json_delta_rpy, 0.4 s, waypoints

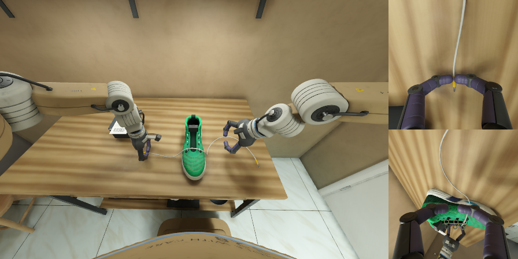R 427 -123 102, 39 42 -82, -91 0 -42, 15, tips 0 -16 130, 0 15 131. L 423 214 0, 0 0 -100, -100 4 0, 1, tips 0 10 130, 0 -8 130. Base. Head 0 48. Camera 105 0 521, 67 0 -75, 0 -100 0

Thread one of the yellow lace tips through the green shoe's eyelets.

{"right": {"position": {"x": 0.2, "y": 0.1, "z": -0.1}, "grip": 0.11, "thumb": {"thumb_x": 0.0, "thumb_y": 1.0, "thumb_z": 0.0}, "index": {"index_x": 0.0, "index_y": -1.0, "index_z": -1.0}}, "left": {"position": {"x": 0.2, "y": 0.7, "z": 1.8}, "grip": 0.00, "thumb": {"thumb_x": 0.0, "thumb_y": -3.3, "thumb_z": -2.6}, "index": {"index_x": 0.0, "index_y": 6.1, "index_z": -2.9}}, "base": {"forward": 0.0, "left": 0.1, "turn_left": 0.0}, "head": {"pan": 0.0, "tilt": -0.1}}
